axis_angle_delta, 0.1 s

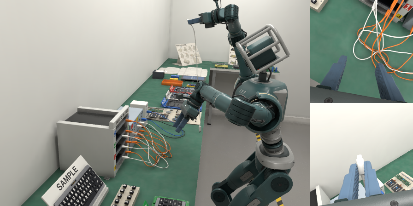R 399 -4 1481, 87 -43 -24, -44 -90 1, 11. L 407 268 1027, 48 16 -86, 31 -95 0, 50. Base. Camera 276 1489 1544, 18 -93 -31, -98 -20 4

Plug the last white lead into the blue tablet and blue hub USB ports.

right position: 0.1 0.1 -0.6; rotation: -0.03 -0.09 -1.00 0.2; gripper: 0.0
left position: 0.0 0.0 0.0; rotation: 0.00 0.00 1.00 0.7
base: 0.0 0.0 0.0
